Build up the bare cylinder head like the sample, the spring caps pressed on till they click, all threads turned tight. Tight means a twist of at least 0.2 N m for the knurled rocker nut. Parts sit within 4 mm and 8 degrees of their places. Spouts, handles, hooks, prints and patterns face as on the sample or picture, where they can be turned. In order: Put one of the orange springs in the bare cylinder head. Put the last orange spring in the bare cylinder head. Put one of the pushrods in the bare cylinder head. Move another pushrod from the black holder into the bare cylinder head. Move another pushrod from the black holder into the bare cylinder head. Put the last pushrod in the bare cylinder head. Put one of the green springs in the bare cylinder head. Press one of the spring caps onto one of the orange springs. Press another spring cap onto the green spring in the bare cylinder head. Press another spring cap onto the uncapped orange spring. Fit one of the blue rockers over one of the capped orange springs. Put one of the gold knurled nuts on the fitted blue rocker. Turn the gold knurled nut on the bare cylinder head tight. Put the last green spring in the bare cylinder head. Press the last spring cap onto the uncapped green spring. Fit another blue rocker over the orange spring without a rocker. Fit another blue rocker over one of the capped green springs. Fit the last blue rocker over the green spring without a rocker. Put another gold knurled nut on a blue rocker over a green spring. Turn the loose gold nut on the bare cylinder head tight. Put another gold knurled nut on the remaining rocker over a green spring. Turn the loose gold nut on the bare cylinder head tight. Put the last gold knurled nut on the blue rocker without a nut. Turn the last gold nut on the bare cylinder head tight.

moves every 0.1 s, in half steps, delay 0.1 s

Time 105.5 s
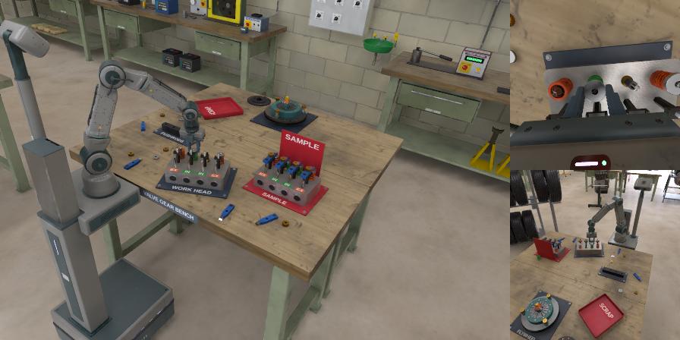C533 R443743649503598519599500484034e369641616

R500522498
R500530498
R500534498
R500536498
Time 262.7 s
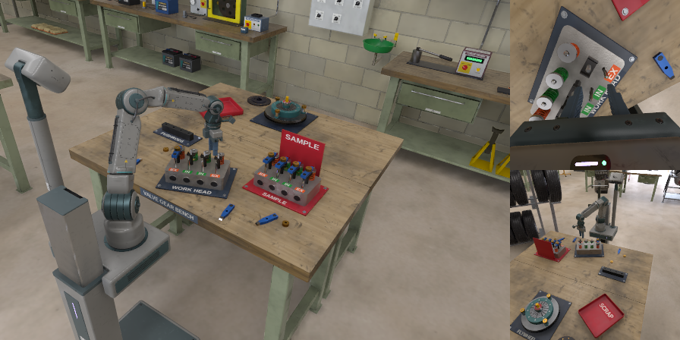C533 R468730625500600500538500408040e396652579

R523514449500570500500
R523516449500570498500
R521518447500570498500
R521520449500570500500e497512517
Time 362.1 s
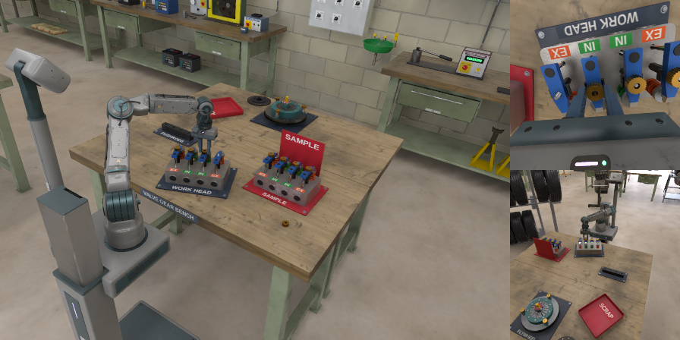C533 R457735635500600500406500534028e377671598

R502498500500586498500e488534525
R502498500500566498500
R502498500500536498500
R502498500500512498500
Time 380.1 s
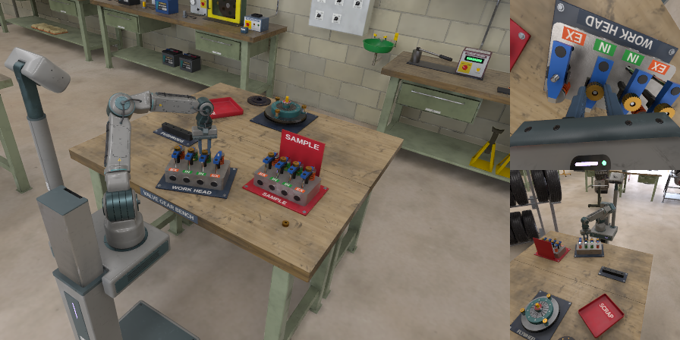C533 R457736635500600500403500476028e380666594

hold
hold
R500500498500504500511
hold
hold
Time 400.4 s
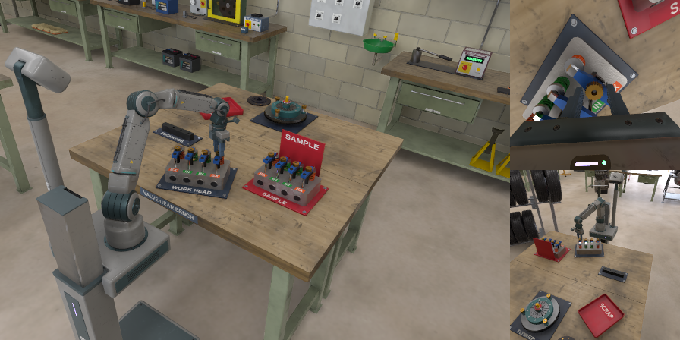C533 R474734632500600500566500425039e406654580

R500500500500396500500
R502500500500396500500
R500500500500396502500
R500500500500396502500
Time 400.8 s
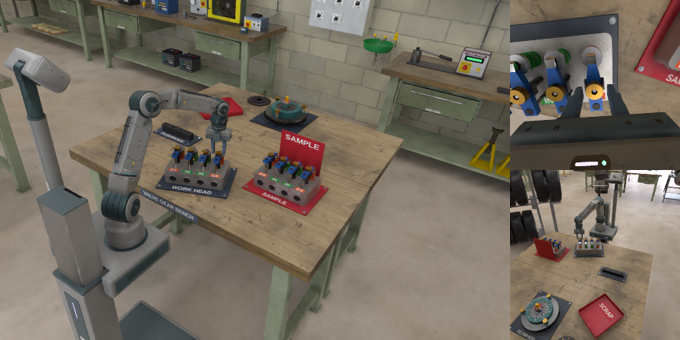C533 R474734632500600500600500494039e409652576

R500500500500396502500e512494488
R500500500500396502500
R498502500500396500500
R500502500502396500500
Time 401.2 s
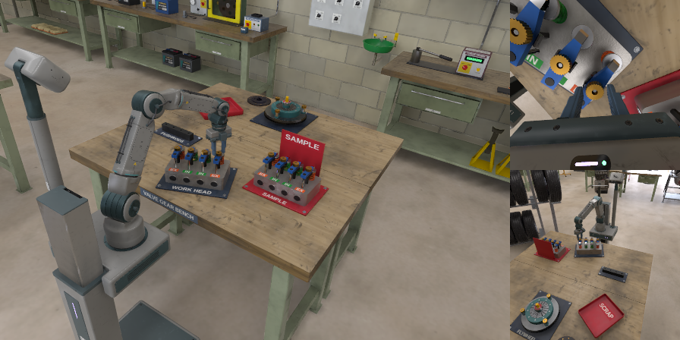C533 R474734632500600500575500566039e413651573

R500500500500400502500
R500502500500414502500
R500502500500438500487
R500500500500490500500
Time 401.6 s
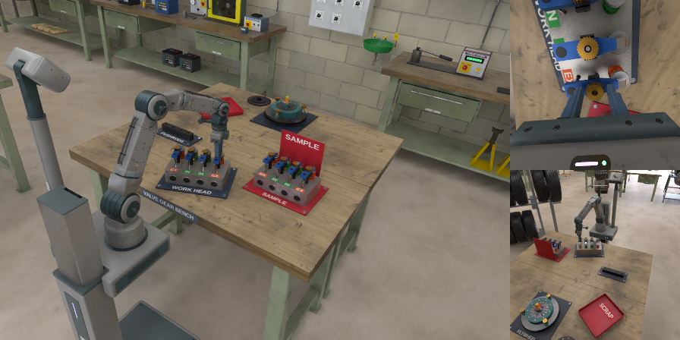C533 R474735632500600500516500599036e417650570

R500500500500540500500e489502508
R500500500500576498500
R500500500500596498497
R500500500500604498500
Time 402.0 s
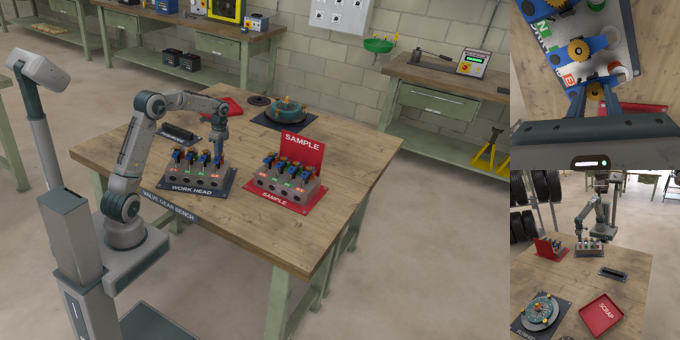C533 R474735632500600500549500587028e415651571

R500500500500604498500
R500500500500604498500e479506518
R500500500500606498500
R500500500500606498500
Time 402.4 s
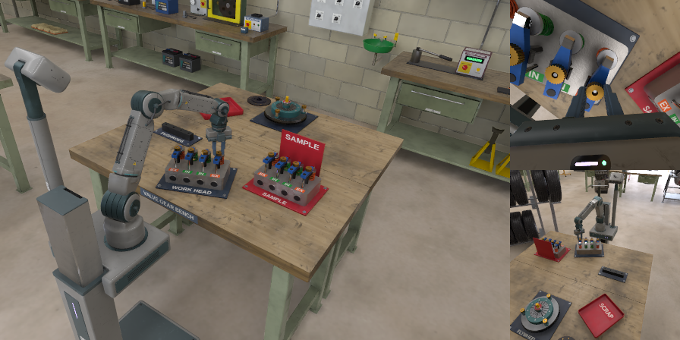C533 R474735632500600500596500527028e412652574

R500500500500604498500
R502498500500604498500
R502498500500604498500e477510521
R502498500500606498500
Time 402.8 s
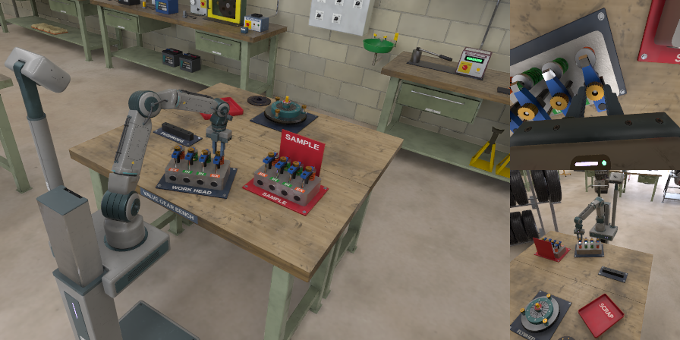C533 R473735632499600500587500450028e409653578

R502498500499606496500
R502498500499604496500
R502498500500604498500
R502498500498606498500e477518527
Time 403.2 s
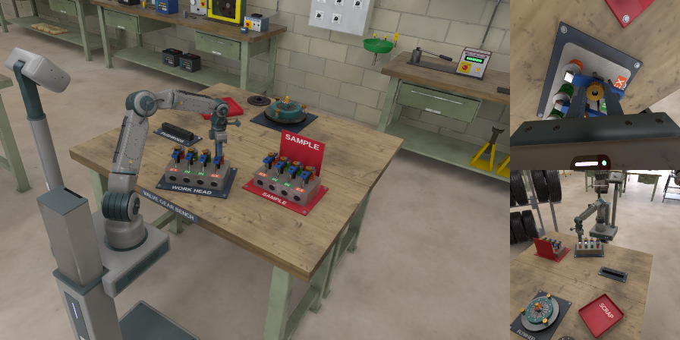C533 R473735632499600500516501401028e403656583

R502498500498606498500
R502498500498604498500
R502498498498604498500
R502498498498604498500e477524529
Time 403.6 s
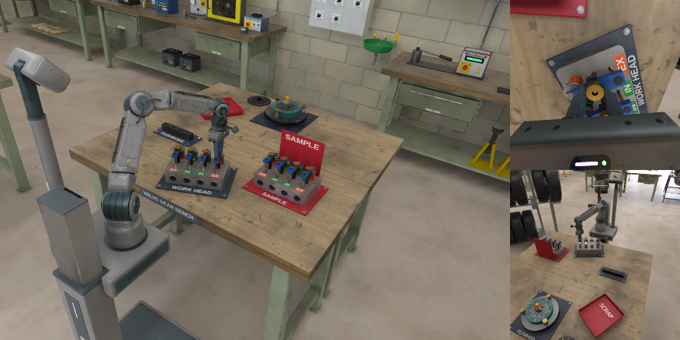C533 R473735632499600500449500414028e400659588

R502498498498604498500
R502498498498606498500
R502498498498606498500
R502498498498604498500e481532530
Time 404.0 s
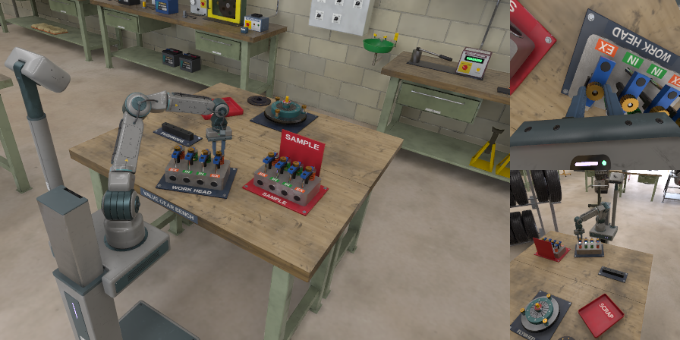C533 R473735632499600501403499477028e396664593

R502498498498604498500
R502498498498606498500
R502498498498602498500
R502498498498586498500
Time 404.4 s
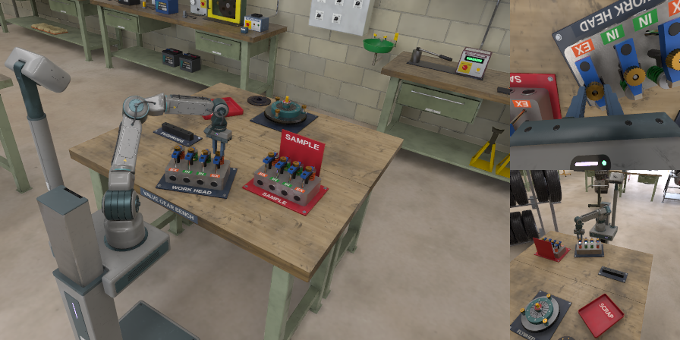C533 R473735632499600501415499553028e392671599

R502498498500566498500e491524518
R502498498500536498500
R502498498498512498500
hold
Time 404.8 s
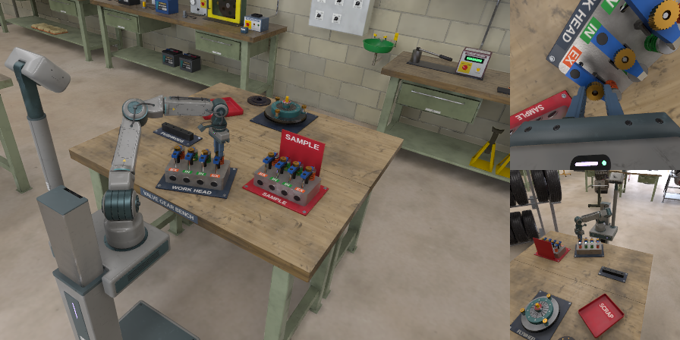C533 R474735632499600501443499582028e391675603

hold
R500496498500474500511
R500496498500446500500
R500498500500420500500
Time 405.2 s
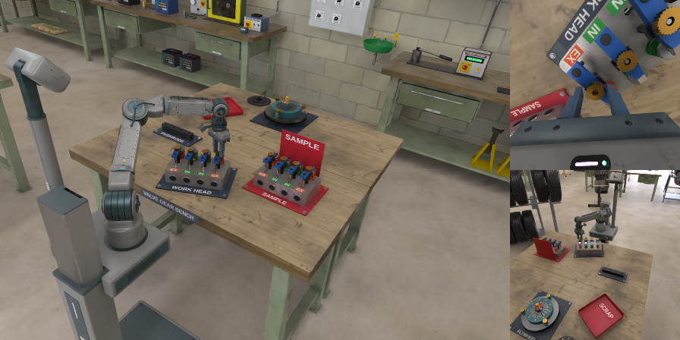C533 R474735632499600501432499574039e391674602

R500500500500404500500e508476480
R500498500500398500500
R500498500500396500500
R500498500500394500500
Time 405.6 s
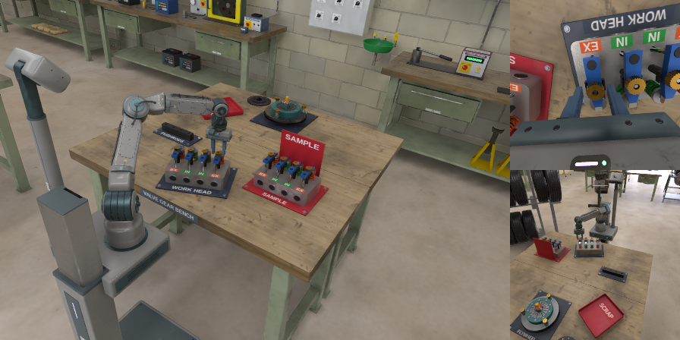C533 R474734632500600500401500511039e393669598

R500498500500396500500
R500498498500396502500e516478477
R500500500500396502500
R500502500500396500500
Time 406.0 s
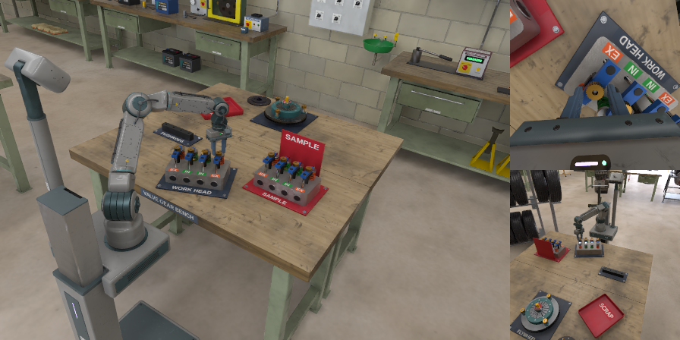C533 R474734632500600500422500437039e397663591

R500500500500396500500
R500498498500396502500
R500500500500396502500e518484478
R500500500500396502500
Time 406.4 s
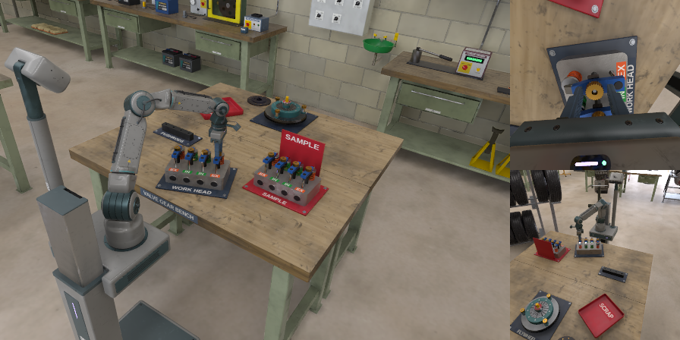C533 R474734632500600500490500400039e401658586

R500500500500396500500
R500500500500396500500
R500500500500396502500
R500500500500396502500e515492485
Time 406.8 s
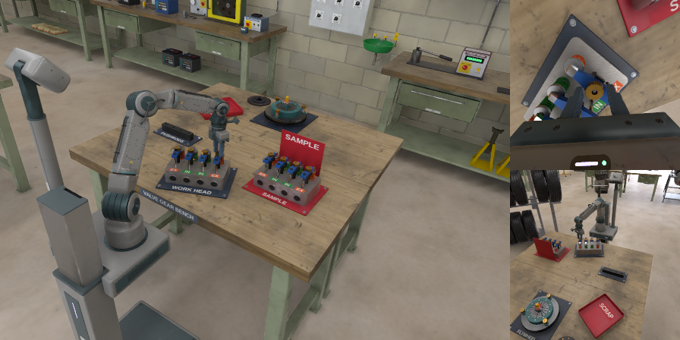C533 R474734632500600500564500423039e405655581

R500500500500396500500
R500500500500396500500
R500498500500396502500
R502500500500396502500
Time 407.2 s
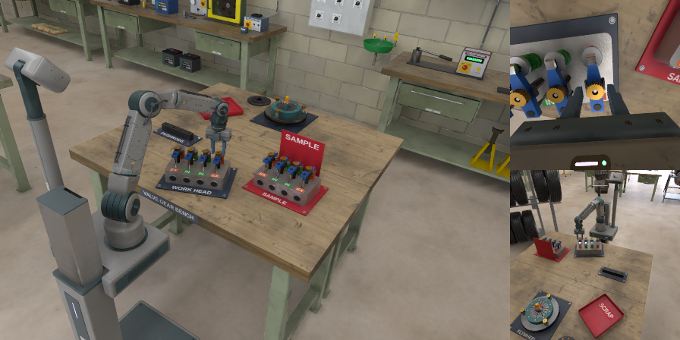C533 R474734632500600500600500491039e409653577

R500502500500394502500
R498502500500394500500e512496488
R500500500500396500500
R500500500500396502500
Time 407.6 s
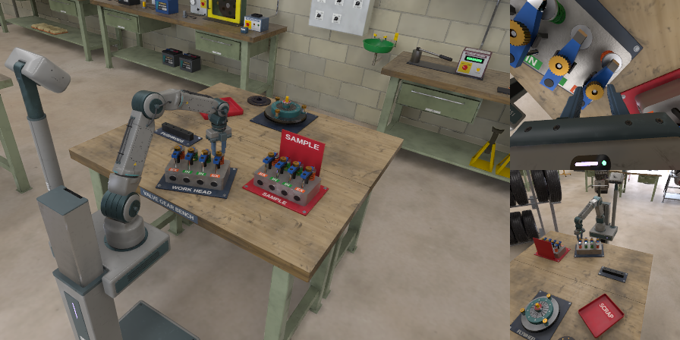C533 R474735632500600500576500565039e413651573

R502502500500400502500
R500502500500414500500
R498502500500438500486
R500500500500490500500
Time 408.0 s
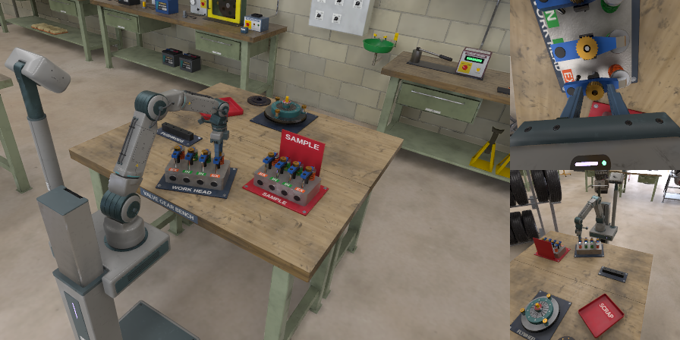C533 R473735632500600500513500599029e417651570

R502500500502540500500
R502500500502576500500e484502513
R502500500500598500500
R502500500500604498500
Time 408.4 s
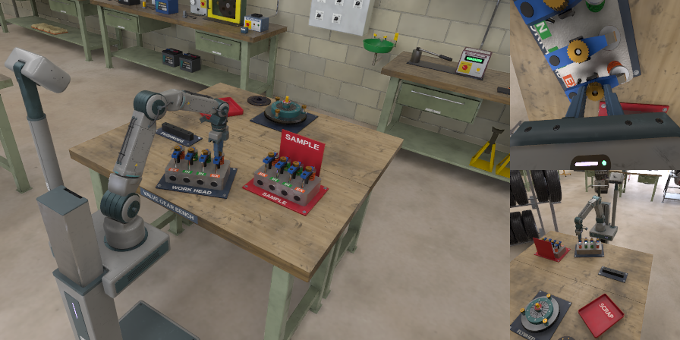C533 R473735632500600500550500587029e415651571

R502500500500604498500
R502500500500606498500
R502500498500606498500
R502500498498604498500e479508520
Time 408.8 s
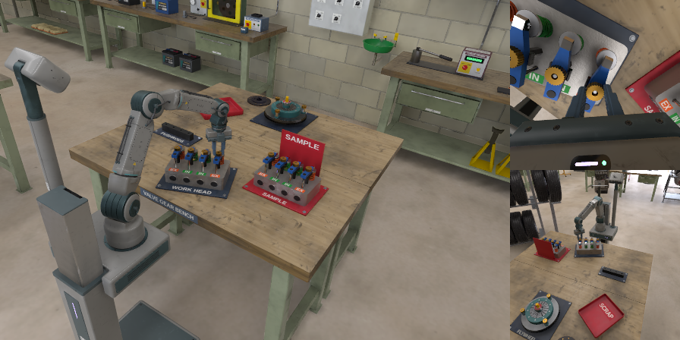C533 R474735632500600500599500515029e411652575

R500500498498604498500
R500500498500606498500
R500500498500606498500
R500500498498604498500e478512524
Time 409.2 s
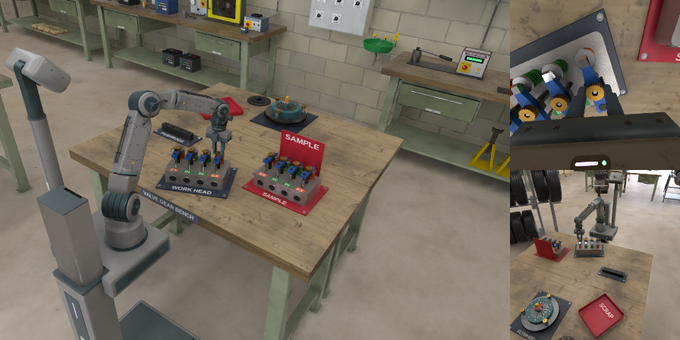C533 R474735632500600501586501448029e408653578

R500500498498604498500
R500500498498604498500
R500500498498604498500
R500500498498606498500e477520527
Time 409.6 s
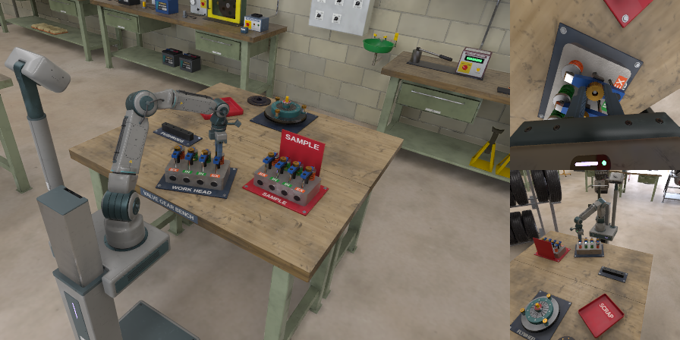C533 R474735632500600500524501403029e404656583

R500500498498606498500
R500500498498604498500
R500500498498604498500
R500500498498604500500e481524530
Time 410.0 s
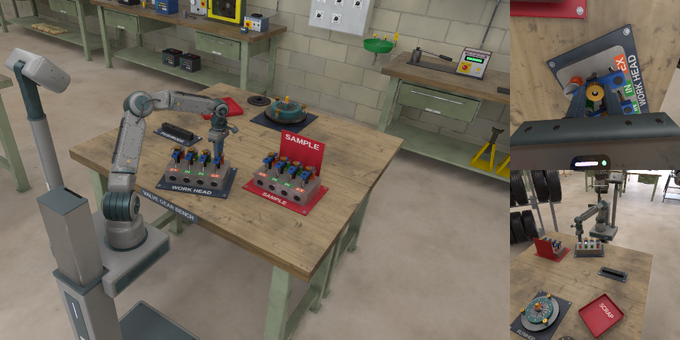C533 R474735632500600500447500415029e399659588

R500500498500604500500
R502500500498606498500
R502500500498606498500
R502500500500604498500e483530528
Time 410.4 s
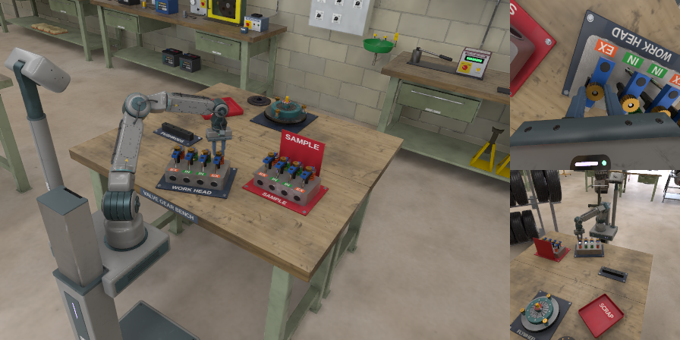C533 R473735632500600500402500478029e396665594

R502500500500604498500
R502498500500604498500
R502498500500602498500e484532525
R502498500500586498500
